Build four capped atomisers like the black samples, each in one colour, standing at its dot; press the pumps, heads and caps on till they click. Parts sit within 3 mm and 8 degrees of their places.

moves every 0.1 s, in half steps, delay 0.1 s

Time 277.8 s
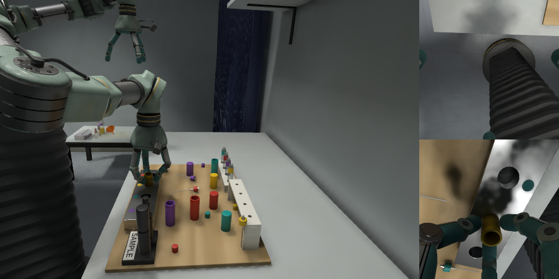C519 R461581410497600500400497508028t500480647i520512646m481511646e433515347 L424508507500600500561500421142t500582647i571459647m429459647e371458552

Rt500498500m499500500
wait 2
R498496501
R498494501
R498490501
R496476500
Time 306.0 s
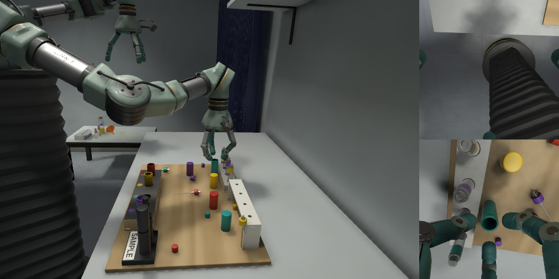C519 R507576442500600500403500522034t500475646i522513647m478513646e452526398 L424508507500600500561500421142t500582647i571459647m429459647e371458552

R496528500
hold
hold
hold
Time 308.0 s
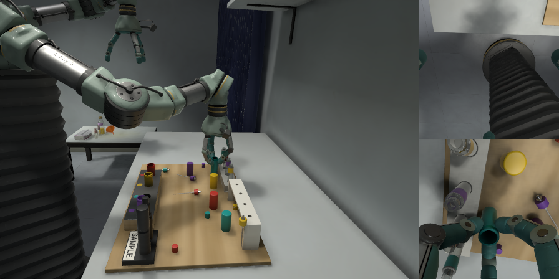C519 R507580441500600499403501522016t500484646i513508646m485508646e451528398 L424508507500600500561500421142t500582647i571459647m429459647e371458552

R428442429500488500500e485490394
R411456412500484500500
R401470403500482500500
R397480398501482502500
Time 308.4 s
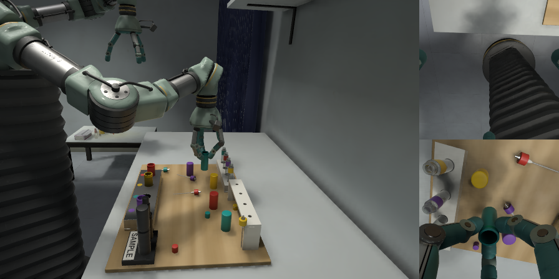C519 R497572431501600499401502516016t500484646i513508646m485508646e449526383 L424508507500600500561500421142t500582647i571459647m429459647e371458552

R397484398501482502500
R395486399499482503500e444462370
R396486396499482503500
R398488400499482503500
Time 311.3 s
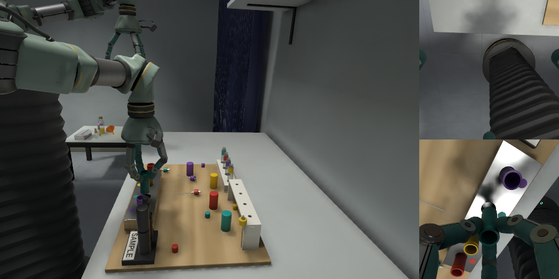C519 R461572395500600500400500495016t500484646i514508646m485509646e427500335 L424508507500600500561500421142t500582647i571459647m429459647e371458552

R497508499501500497500
R497510499
R497510499
R496512500
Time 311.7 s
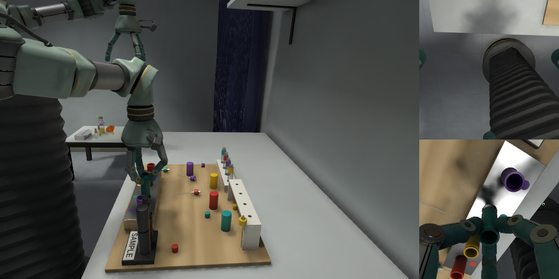C519 R462573395502600500400502495016t500484646i514508646m485509646e426502335 L424508507500600500561500421142t500582647i571459647m429459647e371458552

R496510500
R496510500
R497510499
R497512497
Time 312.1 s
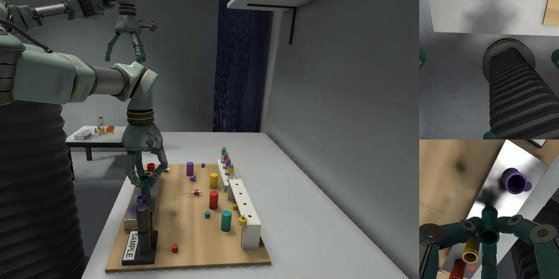C519 R462576395502600500400502495016t500484646i514508646m485509646e425504335 L424508507500600500561500421142t500582647i571459647m429459647e371458552

R497512497
R496510500
R496510500
R496510500
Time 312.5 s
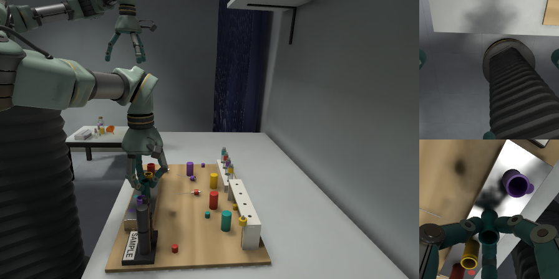C519 R462578395502600500400502495016t500484646i514508646m485509646e425506336 L424508507500600500561500421142t500582647i571459647m429459647e371458552

R497512499
R497510499
hold
hold
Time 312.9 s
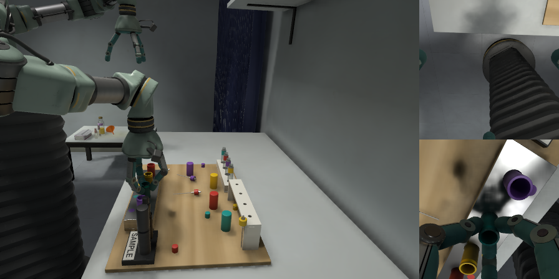C519 R462580395502600500400502495016t500484646i514508646m485509646e425508336 L424508507500600500561500421142t500582647i571459647m429459647e371458552

hold
Rt500514493i483489490m517490490
Rt500506497i492495496m508495496
R496496500t500499500i501500500m500501500
Rt500498500i501501500m499501500
R496494500t500498500i502501500m498502500
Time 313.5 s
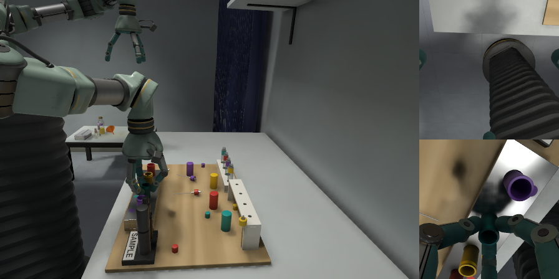C519 R462581395502600500400502495019t500482646i515509647m484509646e424508336 L424508507500600500561500421142t500582647i571459647m429459647e371458552

Rt500497500i503502500m497502500
R497492499t500497500
R497488499i503502500
R497476499t500498500m499500500
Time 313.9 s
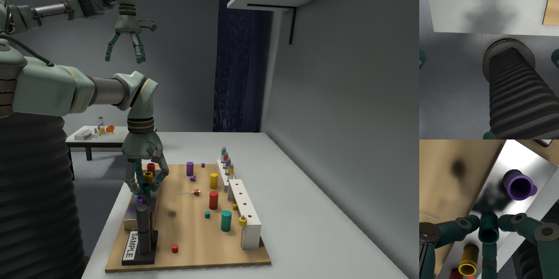C519 R462580395502600500400502495026t500479646i518510647m482511646e425508336 L424508507500600500561500421142t500582647i571459647m429459647e371458552

R500460500m499500500
R515438507500498500500
R534422515500496500500t500499500i501500500e535460519
R550430524500494500500e535500530
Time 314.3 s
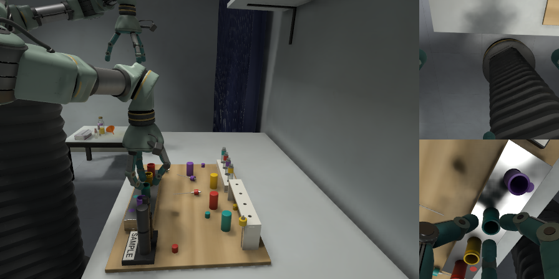C519 R463575396502600500400502494029t500478646i519511647m481511647e426503336 L424508507500600500561500421142t500582647i571459647m429459647e371458552

R560450528500494500500e531546542
R563470531500494500500e531574552
R572482537500492500500e536584567
R588488546500490500500e549584588
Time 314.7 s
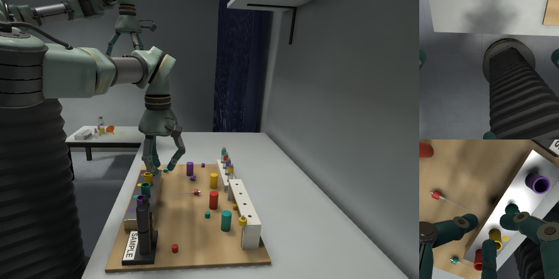C519 R472567400501600500400502491030t500477646i520511647m480511647e431505340 L424508507500600500561500421142t500582647i571459647m429459647e371458552

R607490556500486500500
R620492563500486500500
R626494567500484500500
R628494567499484498500
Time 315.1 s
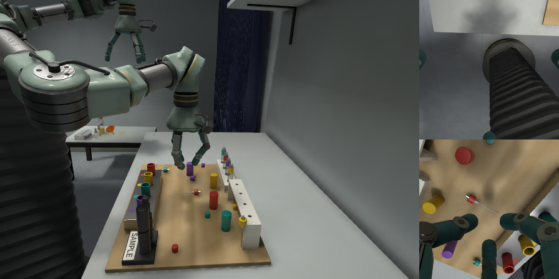C519 R489567408500600501401500485030t500477646i520511647m480511647e439517354 L424508507500600500561500421142t500582647i571459647m429459647e371458552

R626496565499486498500
R622500562499486498500
R607506556499488498500
R580514542497490499500
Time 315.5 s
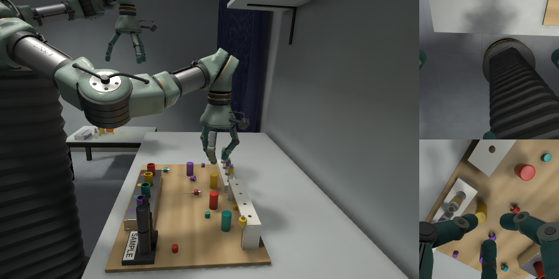C519 R509567417500600501403500478030t500477646i520511647m480511647e449521376 L424508507500600500561500421142t500582647i571459647m429459647e370458552

R551518528
R525514514499496498500
R508506505
hold
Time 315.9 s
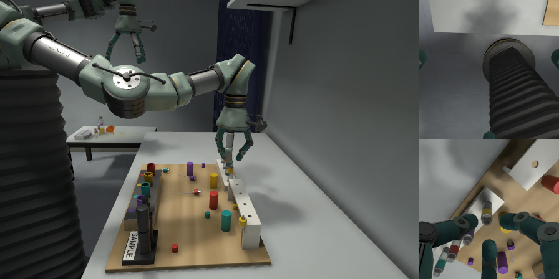C519 R518570422499600500403499474030t500477646i520511647m480511647e454520392 L424508507500600500561500421142t500582647i571459647m429459647e371458552

hold
hold
hold
hold
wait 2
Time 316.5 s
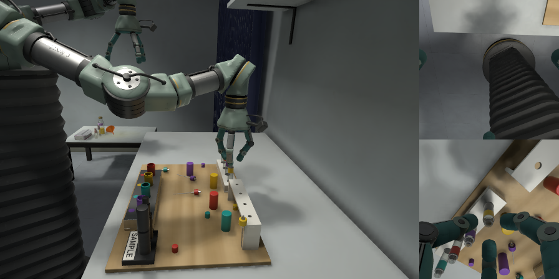C519 R518570422500600500404500473030t500477646i520511647m480511647e454520392 L424508507500600500561500421142t500582647i571459647m429459647e371458552

R496494501
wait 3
R494502500
R494510500
R494526500
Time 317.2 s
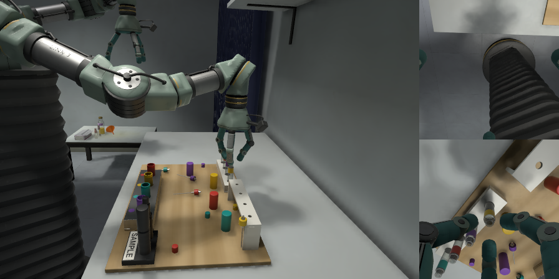C519 R518570422500600500404500474030t500477646i520511647m480511647e454520392 L424508507500600500561500421142t500582647i571459647m429459647e371458552

R494536502498500501500
R494536500
R494528502
R494516500
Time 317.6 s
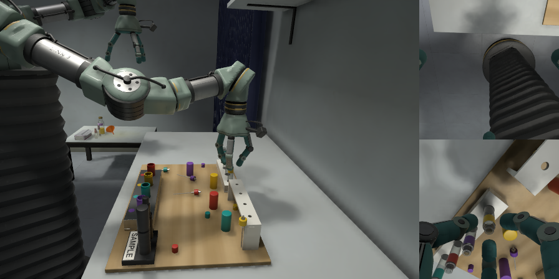C519 R518575422500600500404500474030t500477646i520511647m480511647e453522394 L424508507500600500561500421142t500582647i571459647m429459647e371458552

hold
hold
R496496500
hold
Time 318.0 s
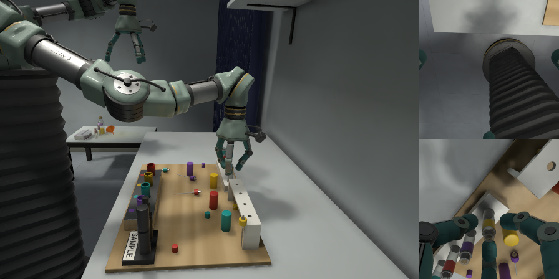C519 R518577422500600499404499473030t500477646i520511647m480511647e453523394 L424508507500600500561500421142t500582647i571459647m429459647e371458552

hold
Rt500504500i496498500m503498500
Rm504498500
Rt500504500i495498500m504498500
Rt500504500i495498500m504497500
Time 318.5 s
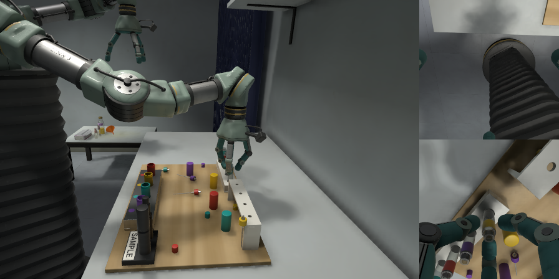C519 R518577422500600499404500474023t500480646i517510647m483510647e453523394 L424508507500600500561500421142t500582647i571459647m429459647e371458552

Rt500504500i495497500m504497500
Rt500504500i496497500m504497500
Rt500504500i495497500m505498500
Rt500505500i497498500m505498500
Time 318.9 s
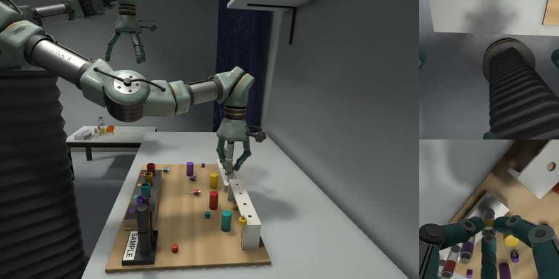C519 R518577422500600499404500474014t500485647i512507647m487507647e453523394 L424508507500600500561500421142t500582647i571459647m429459647e371458552

Rt500505498i492496496m507496496
Rt500510494i485491490m514491490
R496494500t500515490i479488484m520488485
R496482500t500515491i480488486m519490487
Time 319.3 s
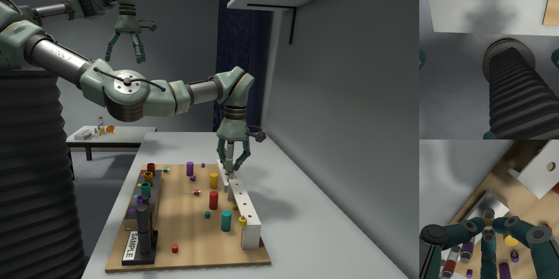C519 R518577422500600499404500474010t500486646i511506647m489505646e453523394 L424508507500600500561500421142t500582647i571459647m429459647e371458552

R494462500i481489487
R489428500
R478402498
R450396491
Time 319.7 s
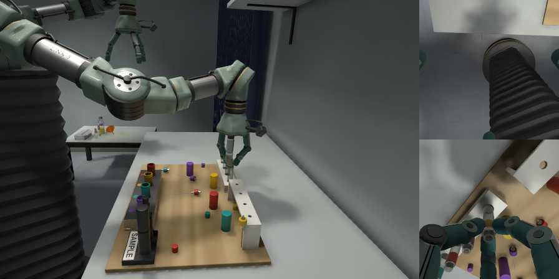C519 R518572422500600499404500474009t500487646i511506646m489505646e454522393 L424508507500600500561500421142t500582647i571459647m429459647e371458552

R418408482
R386438475500500500500
R365464470e462490378
R353486468e454490379
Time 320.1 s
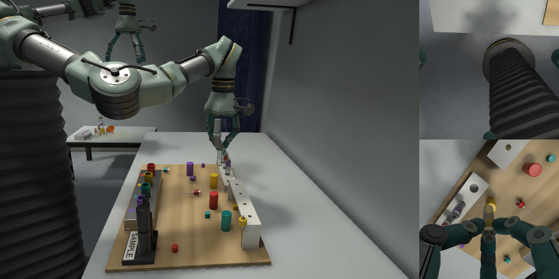C519 R507559420501600499404501474009t500487646i511506646m489505646e452518381 L424508507500600500561500421142t500582647i571459647m429459647e371458552

R349496468t500514493i481488487m519492489e453484387
R349502470e451478395
R350502472e452470403
R352504471e453464411
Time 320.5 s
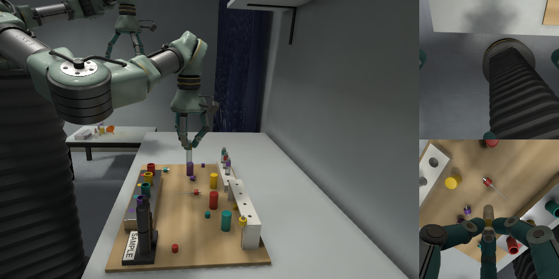C519 R485558415501600499404501474009t500486646i511506646m489506646e445516362 L424508507500600500561500421142t500582647i571459647m429459647e371458552

R359502473e457460420
R382502477
R412500482
R447500490
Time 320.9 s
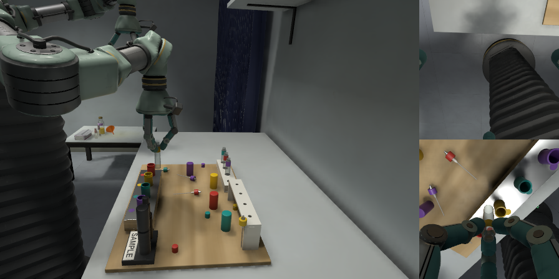C519 R464559412501600499404501474009t500486646i511506646m489506646e437509349 L424508507500600500561500421142t500582647i571459647m429459647e371458552

hold
hold
hold
R496496500
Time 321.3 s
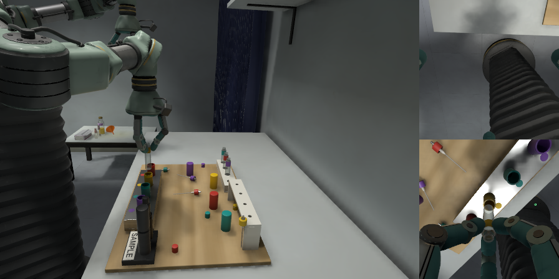C519 R460559411500600499404500474009t500486646i511506646m489506646e436507345 L424508507500600500561500421142t500582647i571459647m429459647e371458552

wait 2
R496500500
R496504500499500498500
R496508500497500499500
R493510498
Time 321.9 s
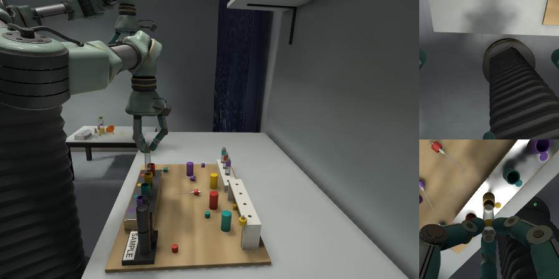C519 R460559411500600499404500474009t500486646i511506646m489506646e436507345 L424508507500600500561500421142t500582647i571459647m429459647e371458552

R495512498497500499500
R496512500
R496512500
R496512500
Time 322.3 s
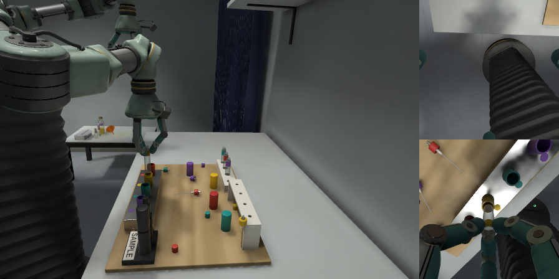C519 R460561411501600498404500474009t500486646i511506646m489506646e435508346 L424508507500600500561500421142t500582647i571459647m429459647e371458552

R497512499
R498512501
R498514501
R496514501
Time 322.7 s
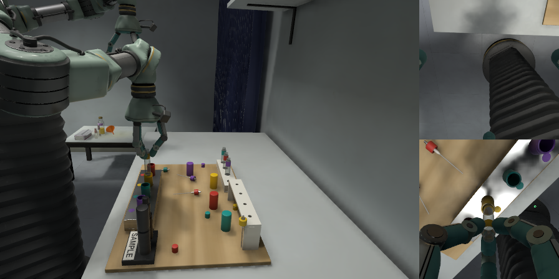C519 R459564410501600498404500474009t500486646i511506646m489506646e435509346 L424508507500600500561500421142t500582647i571459647m429459647e371458552

R496514500
R496512500
R497512499
R497512499
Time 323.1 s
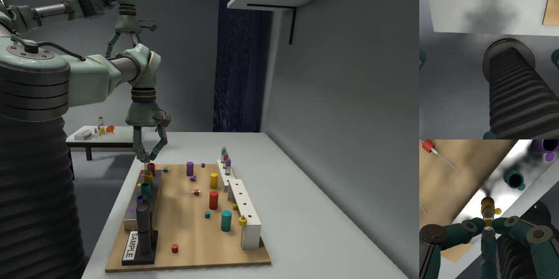C519 R459566411501600498404500474009t500486646i511506646m489506646e434511346 L424508507500600500561500421142t500582647i571459647m429459647e371458552

R497514499
R496514500
R496514501
R496512501
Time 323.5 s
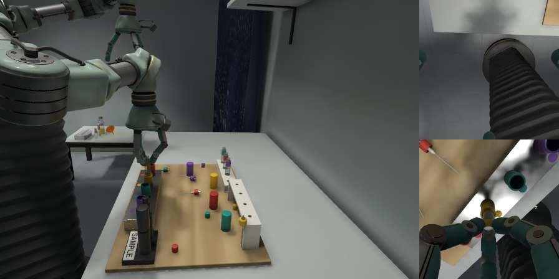C519 R459569410501600498404500474009t500486646i511506646m489506646e434512346 L424508507500600500561500421142t500582647i571459647m429459647e371458552

R498512501
R497512499
R497512499e493522505
R497512499
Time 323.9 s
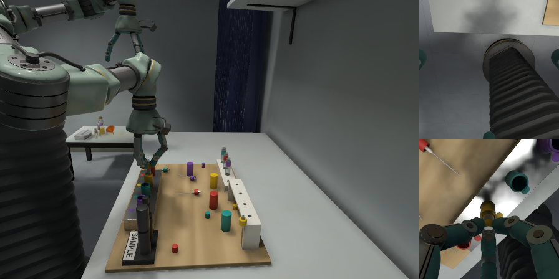C519 R459571411501600498404500474009t500486646i511506646m489506646e433514346 L424508507500600500561500421142t500582647i571459647m429459647e371458552

R496514500
R496514500
R496514500
R498512501
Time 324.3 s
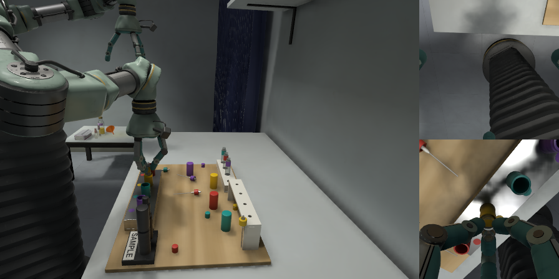C519 R459574410500600498404500474009t500486646i511506646m489506646e432517347 L424508507500600500561500421142t500582647i571459647m429459647e371458552

hold
Rt500515492i482487487m519493489
hold
hold
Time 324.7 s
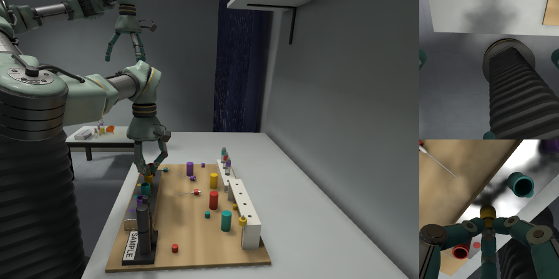C519 R460575411501600498404500474009t500486646i511506646m489506646e432518347 L424508507500600500561500421142t500582647i571459647m429459647e371458552

hold
hold
Ri481488487m517491489
R497498499
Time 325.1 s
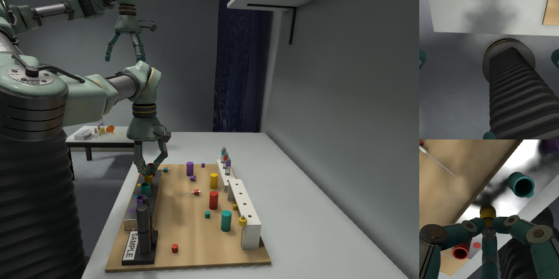C519 R460576411501600498404500474009t500486646i512505646m490506646e432518347 L424508507500600500561500421142t500582647i571459647m429459647e371458552

hold
hold
hold
R498496501t500508496i490494494m509496495
Rt500501500i499500500m501500500
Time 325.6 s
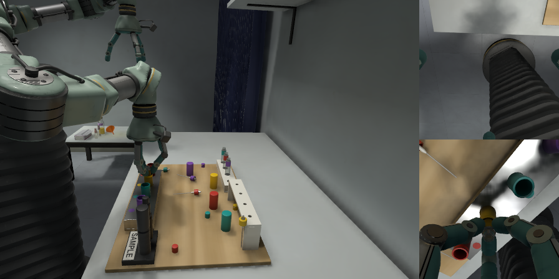C519 R460576410501600498404500474009t500486646i511505646m490506646e432518347 L424508507500600500561500421142t500582647i571459647m429459647e371458552

Rt500498500i501501500m499501500
Rt500497500i502501500m498501500
R496494500t500496499i503501499m497501499
Rt500495500i505503500m494503500
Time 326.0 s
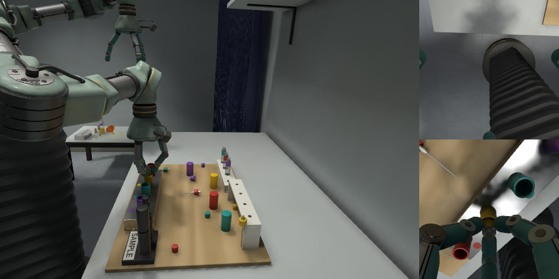C519 R460576411501600498404500474014t500484646i514507647m488507646e432518347 L424508507500600500561500421142t500582647i571459647m429459647e371458552

R497492499
R498488501
R498474501i501502500
R503460503
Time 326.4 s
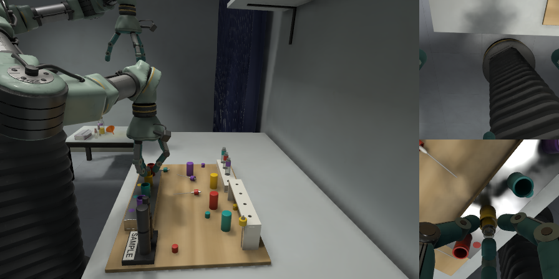C519 R460575410501600498404500474025t500479646i518510647m483510646e432518347 L424508507500600500561500421142t500582647i571459647m429459647e371458552

R534452515
R569456529
R606468543m499501500
R628480554502500499500e554544603
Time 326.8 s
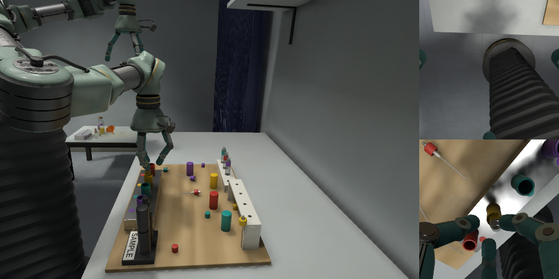C519 R464569412501600498403500474026t500479646i518511647m482510646e435515349 L424508507500600500561500421142t500582647i571459647m429459647e371458552

R638488559e556546620
R641492560e555544633
R642492559502500499500
R642494559
